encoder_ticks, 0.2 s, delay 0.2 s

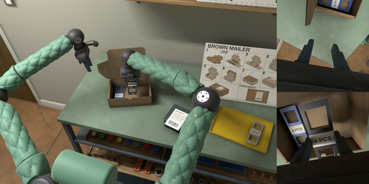R joints 120 15 -106 86 119 -85 46, 785 96 1039, 0 -1 -100, 34 -94 1, 51. L joints 126 54 -101 96 117 -99 -26, 745 333 1161, 3 -14 -99, -94 -34 2, 42. Torso joints 477. Base. Camera -196 -347 2100, 64 26 -73, 31 -95 -7
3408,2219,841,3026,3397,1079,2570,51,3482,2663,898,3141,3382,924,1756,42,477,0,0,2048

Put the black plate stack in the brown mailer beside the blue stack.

3365,2203,821,3048,3357,1133,2592,42,3483,2662,898,3141,3383,924,1756,42,477,0,0,2048
